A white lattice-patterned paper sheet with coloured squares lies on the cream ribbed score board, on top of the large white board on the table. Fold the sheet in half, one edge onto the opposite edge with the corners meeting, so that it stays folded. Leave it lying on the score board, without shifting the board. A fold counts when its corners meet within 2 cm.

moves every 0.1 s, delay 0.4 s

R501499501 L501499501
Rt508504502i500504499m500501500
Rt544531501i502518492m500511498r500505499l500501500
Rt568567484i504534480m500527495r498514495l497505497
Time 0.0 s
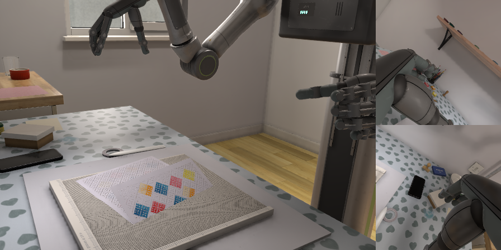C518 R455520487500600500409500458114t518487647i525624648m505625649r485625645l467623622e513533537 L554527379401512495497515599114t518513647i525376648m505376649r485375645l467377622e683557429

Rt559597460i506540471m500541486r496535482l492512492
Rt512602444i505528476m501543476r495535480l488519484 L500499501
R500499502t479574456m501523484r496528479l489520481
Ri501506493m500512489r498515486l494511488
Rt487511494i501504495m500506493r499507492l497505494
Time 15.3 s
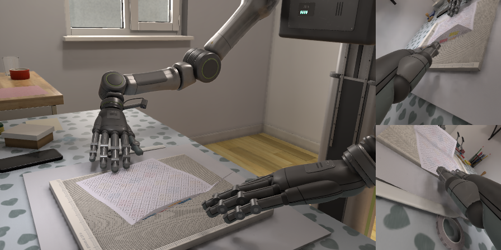C518 R456595454497597475525477406035t566624589i532670615m505682621r479672616l454644605e515535538 L539585366479598500595520476035t566377589i532330617m505318622r479328616l453354601e651546388

L482507522i500501501
L484504519
Rm501492509 L487501516
L490500512
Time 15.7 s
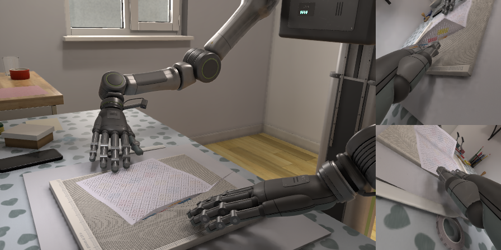C518 R456595454497597475525477406035t566624589i532670615m505682621r479672616l454644605e515535538 L532592373478598500595521476036t566377589i532328614m505318622r479328616l453354601e644552396

L492499510
L494499508
L495498506
L496497505
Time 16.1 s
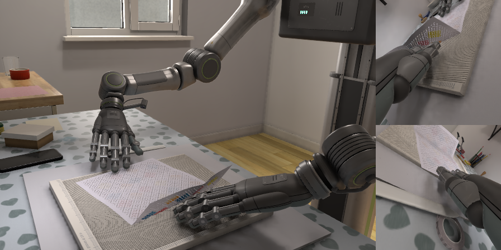C518 R456595454497597475525477406035t566624589i532670615m505683621r479672616l454644605e515535538 L526594379478598500595521476036t566377589i532329615m505317621r479328616l453354601e639555401

L497494505
L496490506
L495488507
Rm501491508 L494487508500500501500
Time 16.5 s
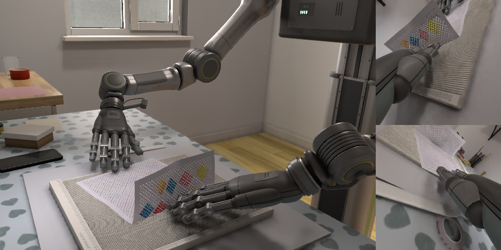C518 R456595454497597475525477406035t566624589i532670615m505683622r479672616l454644605e515535538 L524594381478598500595521476036t566377589i532329615m505318621r479328616l453354601e638555403

L493487509
L491487510501500502500
Rm501491509 L489487512501500503500
Rm501492509 L487490515501500504500
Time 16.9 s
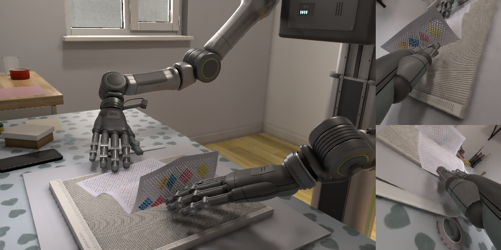C518 R456595454497597475525477406035t566624589i532670615m505683622r479672616l454644605e515535538 L523591383478598500595521476035t566377589i532329615m505318621r479328616l453354601e636556403

Ri500500501 L485491517501500505500
Rm501490510 L483493519501501505500
Ri500500501m501491509 L483494519501501504500
L483496519501500503500
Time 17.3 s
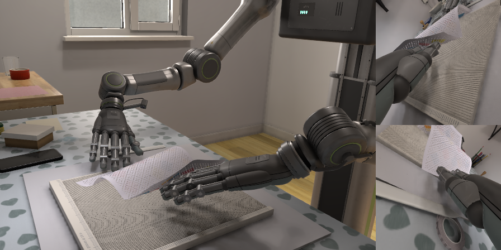C518 R456595454497597475525477406035t566624589i532670615m505682621r479672616l454644605e515535538 L520587386476597501594524476035t566377589i532329615m505318621r479328616l453354601e634556405

Rm501491510 L483497519501500503500
L483499520501500504500
L483502519501500505500
Rm501491509 L483505518501500506500
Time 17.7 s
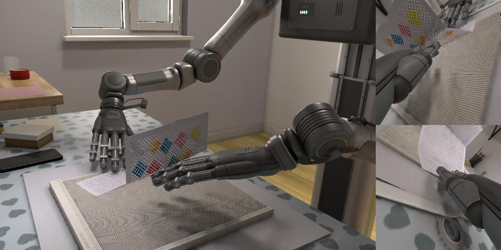C518 R456595454497597475525477406035t566624589i532671615m505682621r479672616l453644605e515535538 L513585392470596502593529476035t566377589i532329615m505318621r479328616l453354601e630558409

L484507517501500506500
L485509516501501506500
L487509514501501505500
L491507510501500504500
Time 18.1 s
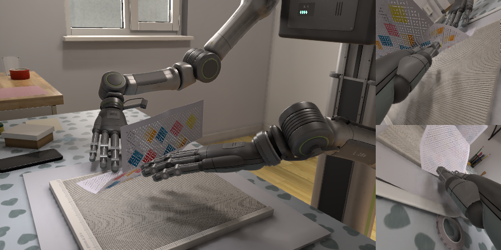C518 R456595454497597475525477406035t566624589i532671615m505682621r479672616l453644605e515535538 L507585398466594503591533476035t566377589i532329615m505318621r479328616l453354601e626560415

hold
hold
hold
hold
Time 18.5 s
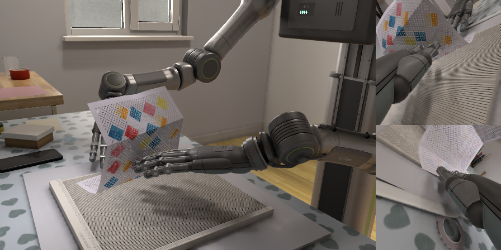C518 R456595454497597475525477406035t566624589i532671615m505682621r479672616l453644605e515535538 L502588403460592504589540476036t566377589i532329615m505318621r479328616l453354601e623562420

hold
hold
Rm501492509
hold
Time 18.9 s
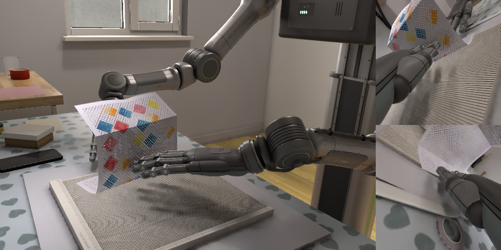C518 R456595454497597475525477406035t566624589i532671615m505682621r479672616l453644605e515535538 L501589404459591505588541477036t566377589i532329615m505318621r479328616l453354601e623562421

hold
hold
hold
Rm501491509
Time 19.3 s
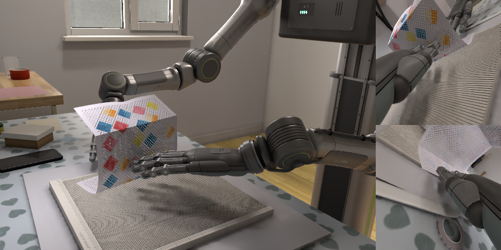C518 R456595454497597475525477406036t566624589i532671615m505683621r479672616l453644605e515535538 L501589404459591505588541477036t566377589i532329615m505318621r479328616l453354601e623562421

hold
hold
L505498496500500499500
L510497490499500498500
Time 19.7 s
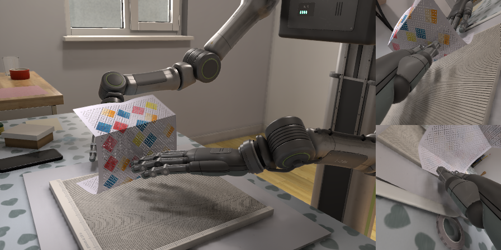C518 R456595454497597475525477406036t566624589i532671615m505683621r479672616l453644605e515535538 L501589404459591505588541477036t566377589i532329615m505318621r479328616l453354601e623562421

L518496482499500496500
L523495477499500495500
L526494473498500494500
L528494472498500494500
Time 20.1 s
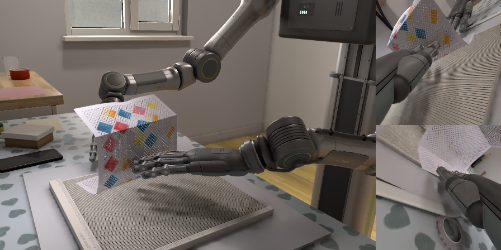C518 R456595454497597475525477406035t566624589i532671615m505683621r479672616l453644605e515535538 L503588402460592504589540477036t566377589i532329615m505318621r479328616l453354601e624562420

L528495472498500493500
L528495472499500493500
L528496471499499494500
L528496471499499494500
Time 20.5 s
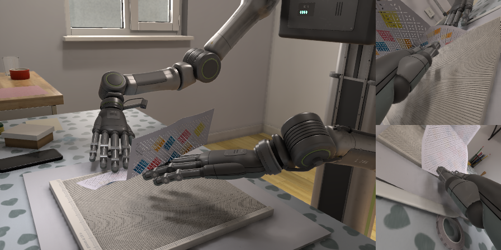C518 R456595454497597475525477406035t566624589i532671615m505682621r479672616l453644605e515535538 L511587394466594503591534476036t566377589i532329615m505318621r479328616l453354601e630559412

L528495471498500495500
L528493471498500495500
L528493471
L527492472499500497500
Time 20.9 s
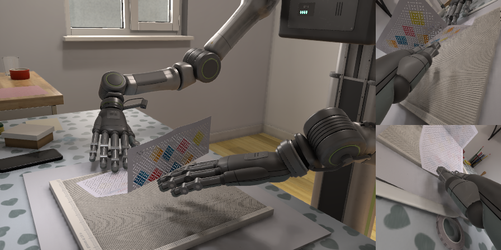C518 R456595454497597475525477406035t566624589i532671615m505682621r479672616l453644605e515535538 L521586384473596502593527476036t566377589i532329615m505318621r479328616l453354601e637555402

L523493476
L517494482500500498500
Rm501492508 L511496489
hold
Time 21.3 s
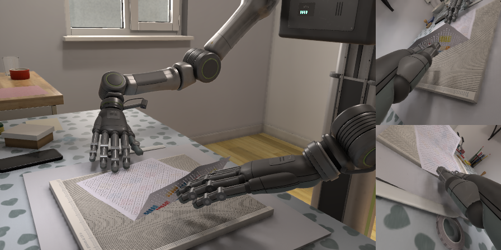C518 R456595454497597475525477406035t566624589i532671615m505682621r479672616l453644605e515535538 L532584373477597500594522476036t566377589i532329615m505318621r479328616l453354601e645550393

hold
hold
hold
hold
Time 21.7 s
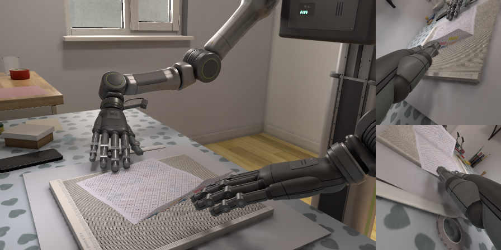C518 R456595454497597475525477406035t566624589i532671615m505682621r479672616l453644605e515535538 L535583369478598500595521476036t566377589i532329615m505318621r479328616l453354601e649546389

L503505507499498500500
L505510514499496500500
L500513520500496500500
L491510522
L482504523
L479500524
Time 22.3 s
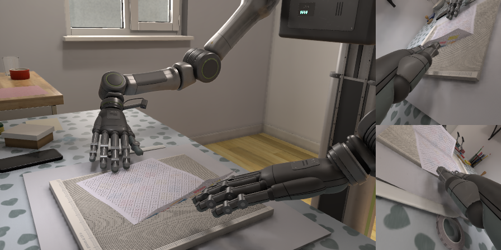C518 R456595454497597475525477406035t566624589i532671615m505682621r479672616l453644605e515535538 L536584371479598499595521478036t566377589i532329615m505318621r479328616l453354601e650548391

Rm502492509 L480498522
L483500520
L487504515
L491509510
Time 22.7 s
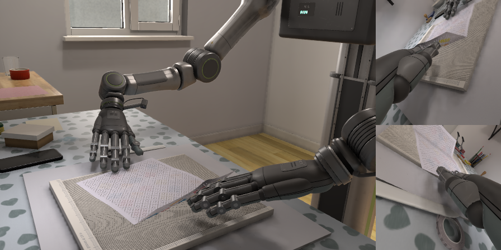C518 R456595454497597475525477406035t566624589i532671615m505682621r479672616l453644605e515535538 L531587379479598499596521480036t566377589i532329615m505318621r479328616l453354601e646553398

Rm501492509 L495513506
L498514503
L499513502
L500511501
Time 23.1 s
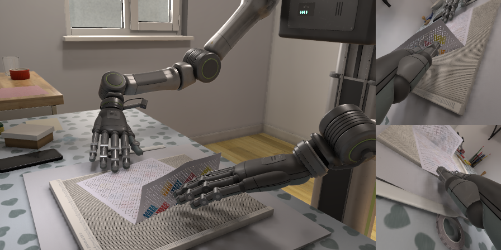C518 R456595454497597475524477406036t566624589i532671615m505683621r479672616l453644605e515535538 L527588383479598499596521480036t566377589i532329615m505318621r479328616l453354601e641556403

L500507501
hold
hold
Li500501501
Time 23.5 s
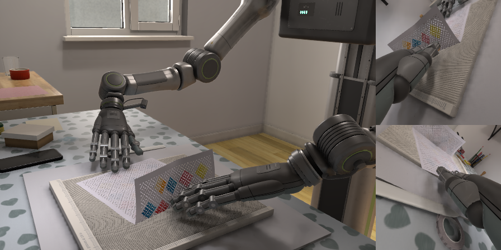C518 R456595454497597475524477406036t566624589i532671615m505683621r479672616l453644605e515535538 L526593384478598499596521480036t566377589i532329615m505318621r479328616l453354601e640557405

hold
Rm501491508
L500498501i500501501
L500495501
L499491502i500501501
Rm501490509 L498488504
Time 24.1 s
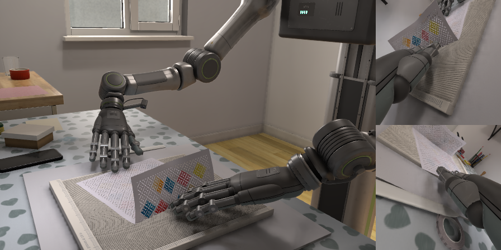C518 R456595454497597475524477406036t566624589i532671615m505683622r479672616l453644605e515535538 L526594384478598499596521480036t566377589i532329615m505318621r479328616l453354601e640557405

Rm501490510 L496487506
L494487507500500501500
L491487509500500502500
L489488512500500503500
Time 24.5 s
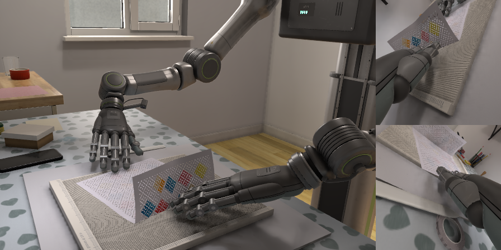C518 R456595454497597475525477406035t566624589i532671615m505682621r479672616l453644605e515535538 L526592384478598499596521480035t566377589i532330616m505318621r479328616l453354601e640557405

Rm501490511 L490490511i500499500
L493493508
Rm501490510
Rm501492509
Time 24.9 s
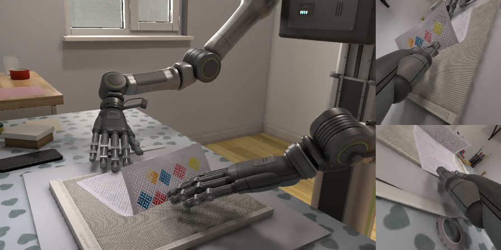C518 R456595454497597475525477406035t566624589i532671615m505682621r479672616l453644605e515535538 L523588386477597499595523480035t566377589i532330616m505318621r479328616l453354601e638557406

hold
Li500500499
L500500502500500501500
L496501504502501506500i500500499
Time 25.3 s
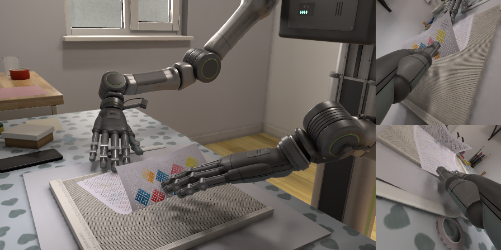C518 R456595454497597475525477406035t566624589i532671615m505682622r479672616l453644605e515535538 L521586388476597499595524480036t566377589i532329616m505318621r479328616l453354601e636558407

L491503507503501511500i500501500
L486505510503501515500i500501500
L483506512503501517500i501496495
L482506514503500515500
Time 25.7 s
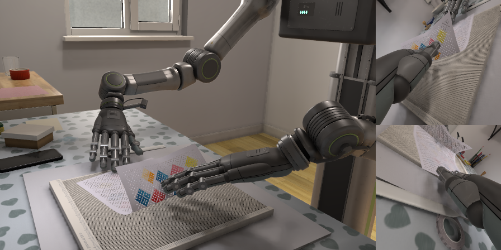C518 R456595454497597475525477406036t566624589i532671615m505683621r479672616l453644605e515535538 L521586389474597500595526480034t566377589i531332619m505318621r479328616l453354601e637558407

Rm501491508 L482503514502500512500
L482501516
L483499517i500501500
Rm501491509 L484498518
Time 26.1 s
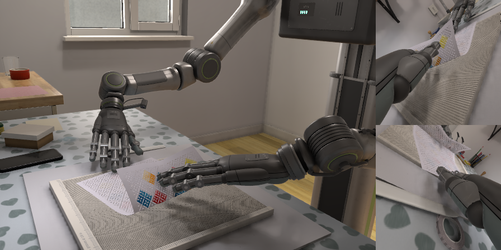C518 R456595454497597475525476406035t566624589i532671615m505682622r479672616l453644605e515535538 L515588392459591503589541480033t566377589i531334621m505318621r479328616l453354601e638560412

Rm501490510 L485498518500500499500i500497495
L486499517500500497500
L487499516499500496500
L488501516499500496500
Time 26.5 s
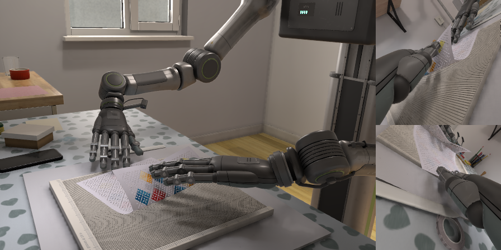C518 R456595454497597475525477406035t566624589i532671615m505682621r479672616l453644605e515535538 L508588397452588505586548480032t566377589i531335623m505318621r479328616l453354601e634562417

L489501514499500496500
Rm501490511 L493501510
hold
Rm501491510
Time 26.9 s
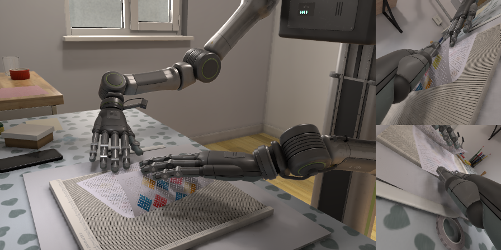C518 R456595454497597475525477406035t566624589i532671615m505682621r479672616l453644605e515535537 L504589402455589504587545480034t566377589i531333620m505318621r479328616l453354601e628563422

L500499501
hold
Rm501491509 L500499501
hold
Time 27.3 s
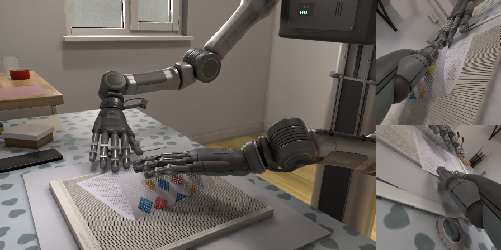C518 R456595454497597475525477406035t566624589i532671615m505682622r479672616l453644605e515535538 L502589405458590504588542480034t566377589i531333620m505318621r479328616l453354601e625563424

L501499500
L505497496499500499500
Rm501492509 L510494490499500498500
L515491483499499496500
L520489477499499495500
L522487474499499494500
L523487473499500493500
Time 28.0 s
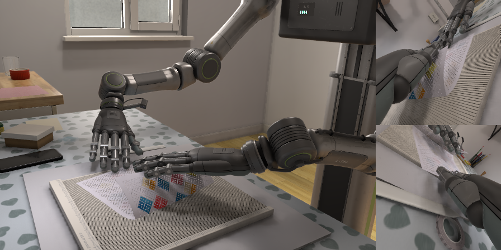C518 R456595454497597475525477406035t566624589i532671615m505682621r479672616l453644604e515535538 L503588404458591503589542480034t566377589i531333620m505318621r479328616l453354601e626563423

L523487474498500492500
L522487474498500490500
L523488474498499489500
L522488475498499488500i500501500
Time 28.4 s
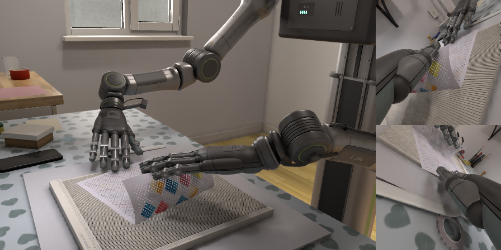C518 R456595454497597475525477406036t566624589i532671615m505683621r479672616l453644604e515535538 L509585397463593502591537480034t566377589i531333620m505318621r479328616l453354601e631560414

L519491480498499489500i501497495
Rm501491508 L513493486498500491500i501495494
L508496492498500494500i501494492
hold
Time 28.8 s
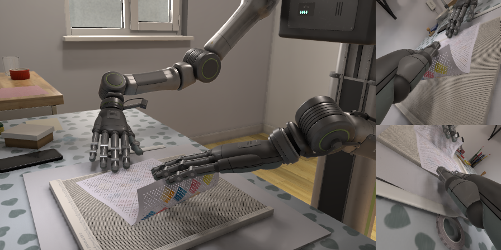C518 R456595454497597475525477406035t566624589i532671615m505683622r479672616l453644604e515535538 L519581387475597500595524480033t566377589i531333621m505318621r479328616l453354601e634556404

Rm501491509 Li500501500
hold
Li500501500
Li501495493
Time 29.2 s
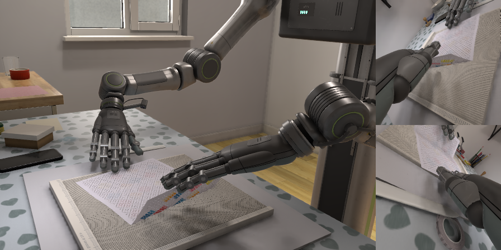C518 R456595454497597475525477406035t566624589i532671615m505682621r479672616l453644604e515535538 L522580383483599498597516480034t566377589i532331618m505318621r479328616l453354601e634553399

hold
hold
Ri500499500m501491510 L499499502
hold
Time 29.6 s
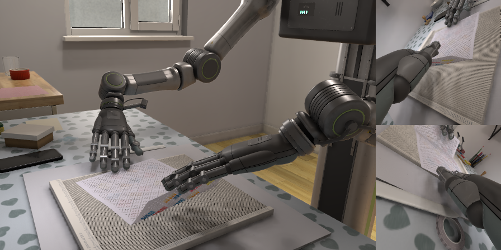C518 R456595454497597475525477406035t566624589i532671615m505682621r479672616l453644604e515535537 L523580383483599498597516480032t566377589i531336623m505318621r479328616l453354601e633553399

Rm501490511
Rm501491510
Ri500501500
hold
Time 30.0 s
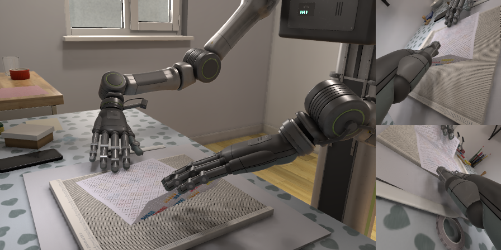C518 R456595454497597475525477406035t566624589i532670615m505682621r479672616l453644604e515535538 L522580383483599498597516480034t566377589i532333620m505318621r479328616l453354601e633553399

hold
Rm501491509 Lm500513512
hold
Lm500513512
Lm500514510
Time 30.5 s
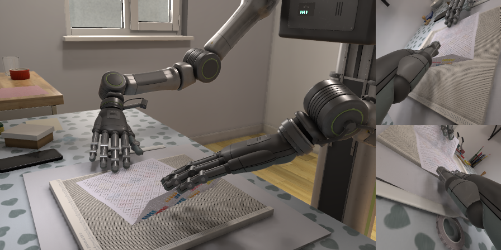C518 R456595454497597475525477406035t566624589i532671615m505682622r479672616l453644604e515535538 L522580383483599498597516480034t566377589i532333620m505318621r479328616l453354601e633553399

Rm501491509l499502497 Lm500514510
Lm500514509
Lm500511506
hold
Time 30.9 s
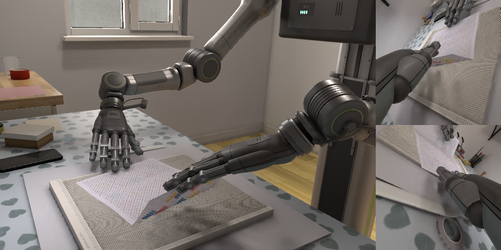C518 R456595454497597475525477406035t566624589i532671615m505682622r479672616l453644604e515535538 L522580383483599498597516480027t566377589i532333620m505332635r479328616l453354601e633553399

Lm500505501
Lm500504501
Lm500504501
Lm500505501
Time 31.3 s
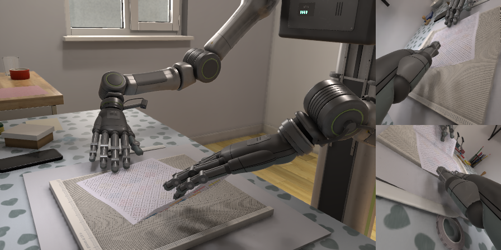C518 R456595454497597475525477406035t566624589i532671615m505682621r479672616l453643605e515535538 L522580383483599498597516480018t566377589i532333620m505349646r479328616l453354601e633553399

Rm501492509 Lm500505501
Lm500504500
Lm500504500
Lm500504500
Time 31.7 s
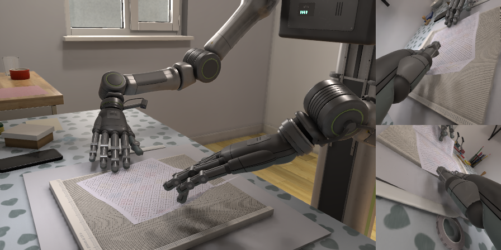C518 R456595454497597475525477406035t566624589i532671615m505682621r479672616l453643605e515535538 L522580383483599498597516480015t567377589i532333620m505354647r479328616l453354601e633553399

hold
L501499500
Rm501491508
hold
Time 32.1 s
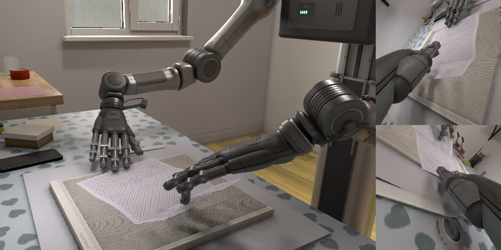C518 R456595454497597475525477406036t566624589i532671615m505683621r479672616l453643605e515535538 L522580383483599498597516480012t567377589i532333620m505362647r479328616l453354601e633553399

hold
Rm501491509
hold
L503498499
Ri500499500 L508496494500500499500
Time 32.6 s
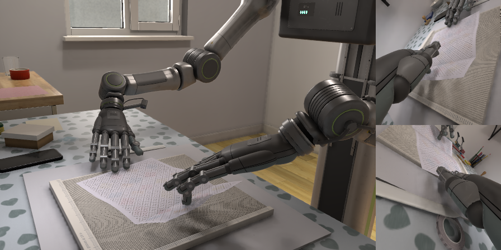C518 R456595454497597475525477406035t566624589i532671615m505682621r479672616l453643605e515535538 L523580383483599498597516480012t567377589i532333620m505362647r479328616l453354601e633553399

L514493489500500498500
Rm501491510 L520491483499500497500
L524490480499500497500
Rm501490511 L526491477499500496500
Rm501491510 L526494476499500495500
L525499476499499494500
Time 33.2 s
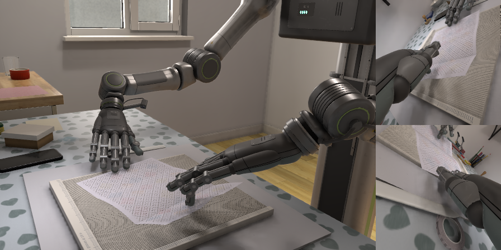C518 R456595454497597475525477406035t566624589i532670615m505682621r479672616l453643605e515535537 L526578379485599498597514480012t567377589i532333620m505362647r479328616l453354601e637551395

Ri500501500 L521504479499499494500
L516507484499499495500
L510507490499500496500
Rm501491509
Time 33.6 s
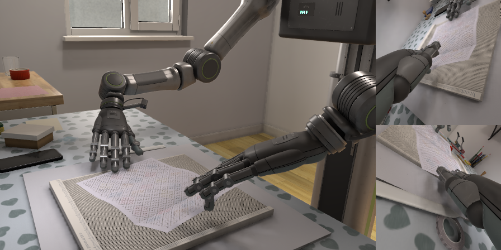C518 R456595454497597475525477406035t566624589i532670615m505682622r479672616l453643605e515535538 L535576371490599496598509480012t567377589i532333620m505362647r479328616l453354601e644546387

hold
hold
hold
hold
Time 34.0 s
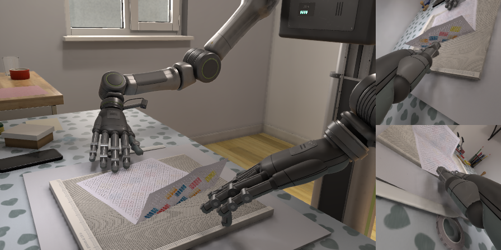C518 R456595454497597475525477406035t566624589i532671615m505682622r479672616l453643605e515535538 L540579367495600496598504480012t567377589i532333620m505362647r479328616l453354601e646544385

Rm501492508
hold
hold
L494499508
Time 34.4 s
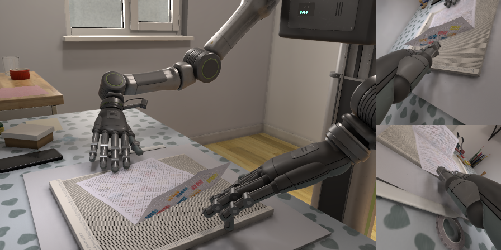C518 R456595454497597475525477406035t566624589i532671615m505682622r479672616l453643605e515535538 L540579367495600496598504480012t567377589i532333620m505362647r479328616l453354601e646544385

L487499516500500501500
L478501525
L473503530500500502500
L470506533500500502500
L470508533500500503500
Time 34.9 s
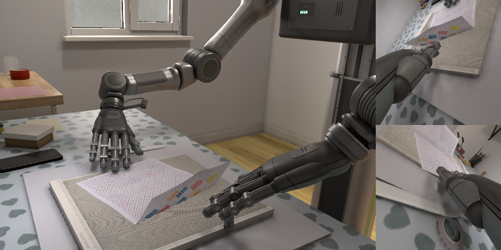C518 R456595454497597475525477406035t566624589i532671615m505682621r479672616l453643605e515535538 L539579368495600496598504480012t567377589i532333620m505362647r479328616l453354601e644545387

L472507531
L475505528501500503500
L479502523
L483501519
